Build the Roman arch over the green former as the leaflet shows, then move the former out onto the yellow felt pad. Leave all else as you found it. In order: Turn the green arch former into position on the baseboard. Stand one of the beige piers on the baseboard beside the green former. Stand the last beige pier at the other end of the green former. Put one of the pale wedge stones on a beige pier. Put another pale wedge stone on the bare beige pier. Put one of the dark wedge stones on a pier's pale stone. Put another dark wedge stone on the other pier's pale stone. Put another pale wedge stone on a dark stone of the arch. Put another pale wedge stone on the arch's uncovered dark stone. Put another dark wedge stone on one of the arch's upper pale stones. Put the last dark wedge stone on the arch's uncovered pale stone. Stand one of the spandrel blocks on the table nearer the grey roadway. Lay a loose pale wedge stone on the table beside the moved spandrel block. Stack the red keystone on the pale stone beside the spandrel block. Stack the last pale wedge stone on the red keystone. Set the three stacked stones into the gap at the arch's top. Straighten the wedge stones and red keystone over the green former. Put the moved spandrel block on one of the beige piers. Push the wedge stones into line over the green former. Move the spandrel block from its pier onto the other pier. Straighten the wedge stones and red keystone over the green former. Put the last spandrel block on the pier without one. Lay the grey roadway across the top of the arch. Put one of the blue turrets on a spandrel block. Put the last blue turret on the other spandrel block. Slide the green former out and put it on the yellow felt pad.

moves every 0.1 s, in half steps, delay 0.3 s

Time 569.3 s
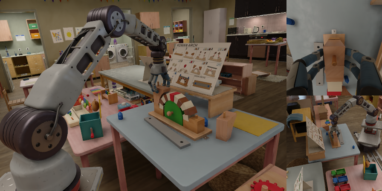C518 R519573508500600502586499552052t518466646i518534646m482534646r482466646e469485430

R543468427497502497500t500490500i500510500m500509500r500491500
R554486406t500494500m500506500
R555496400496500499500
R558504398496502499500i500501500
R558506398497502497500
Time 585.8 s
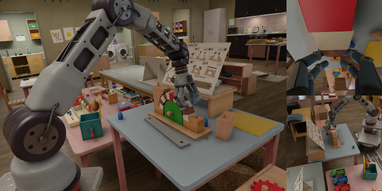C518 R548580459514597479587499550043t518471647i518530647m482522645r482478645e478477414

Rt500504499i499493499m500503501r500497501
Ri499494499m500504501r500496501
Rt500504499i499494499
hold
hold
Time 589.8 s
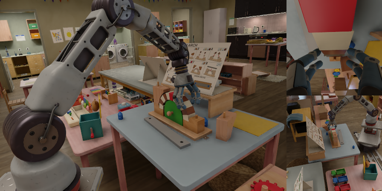C518 R548580459514597479587499550068t518458647i518542647m482541647r482459646e478477414

R499462504
R489442522500498500500
R476432543
R461438566498500499500
R453450580496500499500
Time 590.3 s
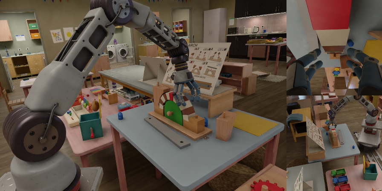C518 R547573460514597479586499550068t518458647i518542647m482541647r482459646e476475413

R448462589496500499500
R447470591496500499500
R447474593
R446478594498500499500
R449480591498500499500
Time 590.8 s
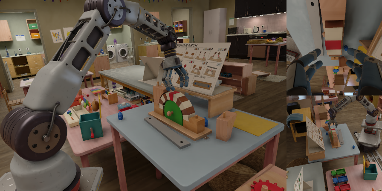C518 R535560480515596477586499551068t518458647i518542647m482541647r482459646e470478422

R451482585
R459486573498500499500
R465492560
R477506541
R487514521
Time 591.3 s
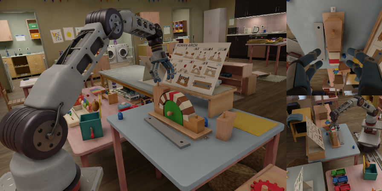C518 R522555502515596475586500551068t518458647i518542647m482541647r482459646e466489436

R496514507
R499508504
hold
R500502500
hold
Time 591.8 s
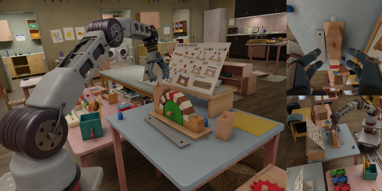C518 R519557508515596475586500551068t518458647i518542647m482541647r482459646e465494441

hold
hold
hold
hold
hold
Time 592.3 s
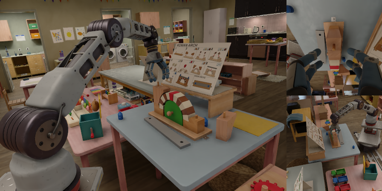C518 R519557508515596475586500551068t518458647i518542647m482541647r482459646e465494441

hold
hold
hold
hold
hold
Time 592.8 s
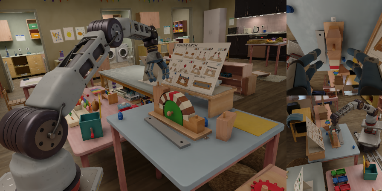C518 R519557508515596475586500551068t518458647i518542647m482541647r482459646e465494441

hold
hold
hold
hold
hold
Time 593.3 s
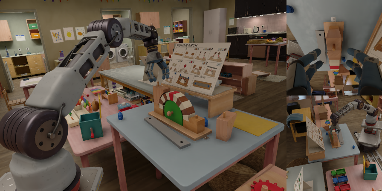C518 R519557508515596475586500551068t518458647i518542647m482541647r482459646e465494441

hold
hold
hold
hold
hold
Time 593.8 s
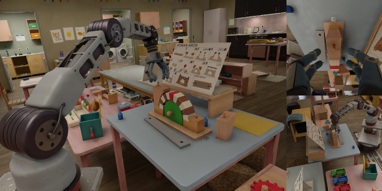C518 R519557508515596475586500551068t518458647i518542647m482541647r482459646e465494441

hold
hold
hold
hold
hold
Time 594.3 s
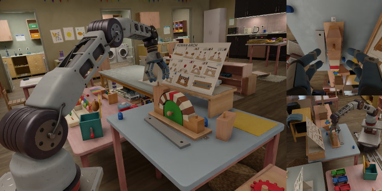C518 R519557508515596475586500551068t518458647i518542647m482541647r482459646e465494441

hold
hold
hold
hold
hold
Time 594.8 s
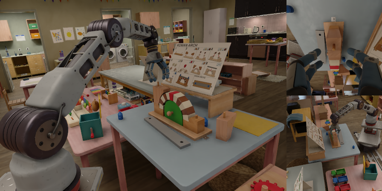C518 R519557508515596475586500551068t518458647i518542647m482541647r482459646e465494441

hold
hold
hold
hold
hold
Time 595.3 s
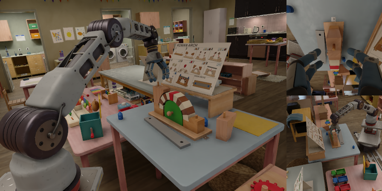C518 R519557508515596475586500551068t518458647i518542647m482541647r482459646e465494441

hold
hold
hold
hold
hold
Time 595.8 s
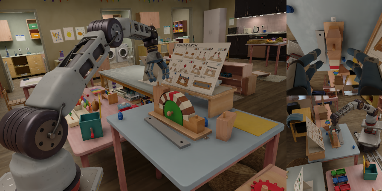C518 R519557508515596475586500551068t518458647i518542647m482541647r482459646e465494441

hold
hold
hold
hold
R500520500498498499500t500501499i500499500m500499500r500501500
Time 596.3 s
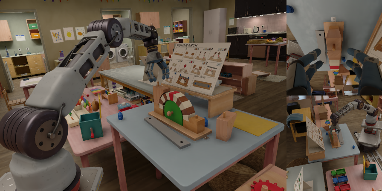C518 R519557508515596475586500551068t518458647i518542647m482541647r482459646e465494441

R500542500t500505499i500495500m500495500r500505500
R499556502
R499554502501500498500t500505500i500495500m500495500r500505500
R498548501t500505500i500495500m500495500r500505500
R498538499t500505500i500495500m500495500r500505500
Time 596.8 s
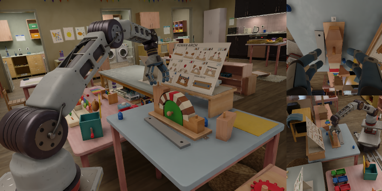C518 R519564508516595474586500551061t518462646i518539647m482538647r482462646e466495441

R500524500t500505500i500495500m500495500r500505500
R500516500t500505500i500495500m500495500r500505500
Rt500504500i500495500m500495500r500505500
Rt500499500i500495500m500495500r500505500
R500502500t500505499i500492498m500492498r500508498
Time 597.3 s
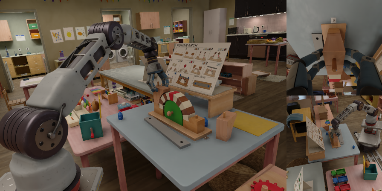C518 R519573508516595474586499551047t518469646i518532647m482531647r482469647e466496442

Rt500517496i500477493m500477493r500523493
Rt500527491i500463485m500464485r500537485
R500498500t500529489i500460482m500460482r500540482
R500488500
R500476500
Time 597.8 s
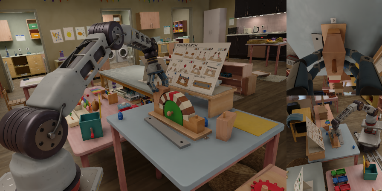C518 R519573508516595474586499551041t518472646i518529646m482529646r482472646e466496442

R500466500
R500464500t500527489
R500460500502506499500
R502458501505514497500
R503458497507524496500
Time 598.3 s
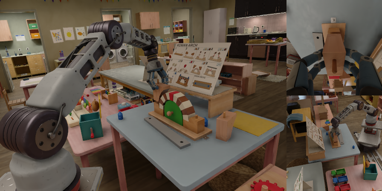C518 R519568508516595474586499551041t519472646i518529646m482529646r482472646e465495441

R504462493510532495500
R506462487512538495500
R509464484512538495500
R512464481512538495500
R513468479511538497500
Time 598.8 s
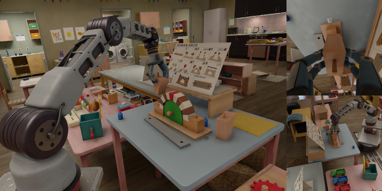C518 R519558507514597478595493531041t519472646i518529646m482529646r482472646e465491438

R514472475511538497500
R517476472511538497500
R518476470511538497500
R520480468509538497500
R518482468509538498500
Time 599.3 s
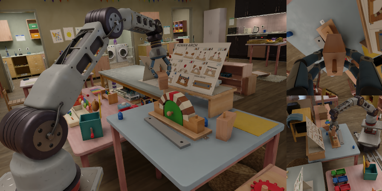C518 R523550501510598484599489496041t519472646i518529646m482529646r482472646e467484431

R518484468511538499500
R519486466511540499500
R519488466508538500500
R519490466508538500500
R521490467508538500500
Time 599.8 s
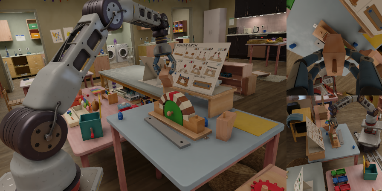C518 R528546492506599491590490458041t519472646i518529646m482529646r482472646e468477423

R521490465508540500500
R521494465508540502500
R519492464508538502500
R519494466508538502500
R521494465508538502500
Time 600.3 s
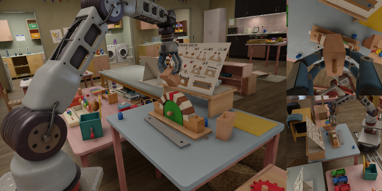C518 R533544485503600496573495432041t519472646i518529646m482529646r482472646e470473416

R521494467508538502500
R521496465505540504500
R519496464505540504500
R519496464507538504500
R519496466506538506500
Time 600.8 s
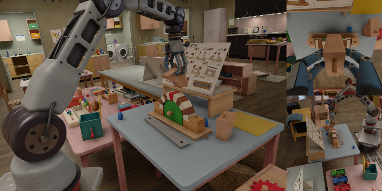C518 R538543476500600502545502411041t519472646i518529646m482529646r482472646e471470409

R521500467506538506500
R521502465505538506500
R519502464505538506500
R521504465504540507500
R521506467504540507500
